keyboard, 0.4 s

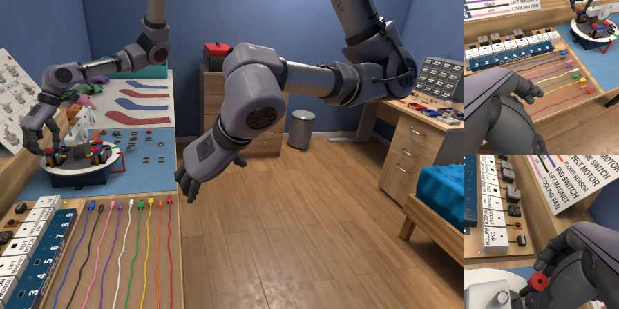R -554 426 799, 8 100 0, -47 4 -88, 30, tips 15 24 124, 22 69 125, 5 69 125, -11 40 66, -27 38 60. L -21 300 498, 22 81 55, 94 -32 9, 96, tips 15 12 123, 26 -105 124, 5 -106 125, -16 -106 122, -40 -102 103. Base. Camera 568, 2 46 89, 100 -5 0

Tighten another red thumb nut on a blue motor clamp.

R> w1 k5 q47 l1 x5 thumb 0 4 0 index 0 -4 0 middle 0 -4 0
